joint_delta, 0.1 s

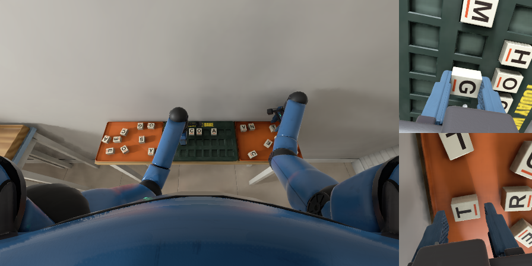R joints 26 29 67 0 -96 55, 554 -442 50, 0 0 -100, -99 -16 0, 50. L joints -19 8 99 0 -107 109, 461 87 60, 0 0 -100, 100 0 0, 37. Torso joints 755. Base. Head 0 62. Camera 95 0 821, 47 0 -88, 0 -100 0

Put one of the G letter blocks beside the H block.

R499500478500522501500 L501495476500529498463 B500500500
